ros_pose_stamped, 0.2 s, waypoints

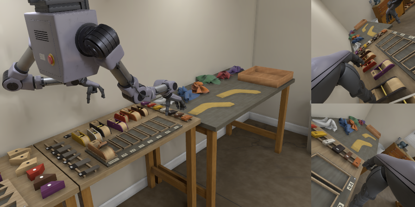R 623 -1 983, 0 0 -100, 100 0 0, 96, tips 15 -12 123, 26 105 124, 5 106 125, -16 106 122, -40 102 103. L 301 354 1081, 2 0 -100, -100 0 -2, 92, tips 15 7 124, 25 -100 126, 5 -101 125, -11 -40 66, -27 -37 60. Base. Camera -510 -1097 1698, 62 68 -39, 72 -69 -6
right_pose: {position: {x: 0.6226, y: -0.0009, z: 0.9834}, orientation: {x: 0.707, y: 0.707, z: 0.000, w: 0.000}}
right_gripper: {position: 0.0960}
right_thumb: {thumb_x: 0.0150, thumb_y: -0.0120, thumb_z: 0.1231}
right_index: {index_x: 0.0259, index_y: 0.1054, index_z: 0.1244}
right_middle: {middle_x: 0.0050, middle_y: 0.1063, middle_z: 0.1253}
right_ring: {ring_x: -0.0161, ring_y: 0.1062, ring_z: 0.1217}
right_little: {little_x: -0.0397, little_y: 0.1020, little_z: 0.1032}
left_pose: {position: {x: 0.3008, y: 0.3545, z: 1.0814}, orientation: {x: -0.707, y: 0.707, z: -0.007, w: 0.008}}
left_gripper: {position: 0.0923}
left_thumb: {thumb_x: 0.0151, thumb_y: 0.0071, thumb_z: 0.1243}
left_index: {index_x: 0.0253, index_y: -0.0995, index_z: 0.1258}
left_middle: {middle_x: 0.0050, middle_y: -0.1008, middle_z: 0.1253}
left_ring: {ring_x: -0.0113, ring_y: -0.0399, ring_z: 0.0661}
left_little: {little_x: -0.0270, little_y: -0.0373, little_z: 0.0601}
base: {forward: 0.0000, left: 0.0000, turn_left: 0.000}

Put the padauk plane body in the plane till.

right_pose: {position: {x: 0.6228, y: -0.0010, z: 0.9836}, orientation: {x: 0.707, y: 0.707, z: 0.000, w: 0.000}}
left_pose: {position: {x: 0.3384, y: 0.3603, z: 1.0555}, orientation: {x: -0.707, y: 0.707, z: -0.025, w: 0.025}}
left_gripper: {position: 0.0739}
left_thumb: {thumb_x: 0.0151, thumb_y: -0.0033, thumb_z: 0.1247}
left_index: {index_x: 0.0243, index_y: -0.0897, index_z: 0.1257}
left_middle: {middle_x: 0.0050, middle_y: -0.0898, middle_z: 0.1253}
left_ring: {ring_x: -0.0111, ring_y: -0.0398, ring_z: 0.0659}
left_little: {little_x: -0.0268, little_y: -0.0374, little_z: 0.0598}
